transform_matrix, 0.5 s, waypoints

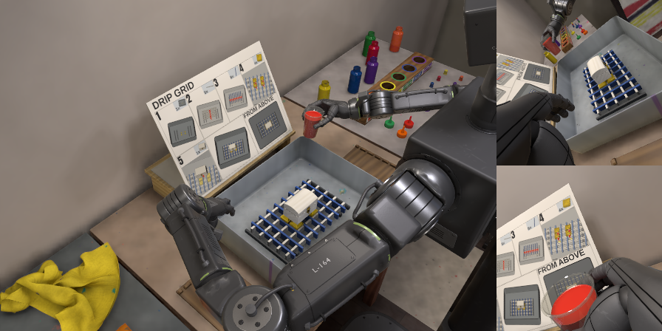R 518 -134 200, 21 92 -34, 97 -22 1, 40, tips 12 12 104, 18 64 105, 3 65 105, -11 64 102, -23 74 92. L 414 333 202, 0 0 -100, -26 97 0, 81, tips 12 21 98, 18 -99 98, 3 -99 99, -10 -100 96, -24 -97 79. Base. Camera -99 756 1060, 50 -51 -70, -71 -70 0
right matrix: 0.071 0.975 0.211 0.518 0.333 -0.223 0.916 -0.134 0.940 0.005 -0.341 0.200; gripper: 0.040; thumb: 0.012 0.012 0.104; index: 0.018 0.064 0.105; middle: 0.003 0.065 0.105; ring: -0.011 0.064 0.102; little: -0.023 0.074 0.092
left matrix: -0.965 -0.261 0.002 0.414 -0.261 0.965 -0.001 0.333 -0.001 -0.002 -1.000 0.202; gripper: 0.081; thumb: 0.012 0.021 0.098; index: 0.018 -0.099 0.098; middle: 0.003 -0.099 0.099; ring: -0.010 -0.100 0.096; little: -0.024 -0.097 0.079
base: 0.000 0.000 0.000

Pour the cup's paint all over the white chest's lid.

right matrix: -0.066 0.984 -0.164 0.485 0.342 0.177 0.923 -0.075 0.937 0.005 -0.348 0.193; gripper: 0.025; thumb: 0.013 0.023 0.103; index: 0.018 0.058 0.104; middle: 0.003 0.063 0.104; ring: -0.010 0.062 0.102
left matrix: -0.965 -0.261 0.000 0.414 -0.261 0.965 -0.003 0.333 0.001 -0.003 -1.000 0.202; little: -0.024 -0.096 0.079
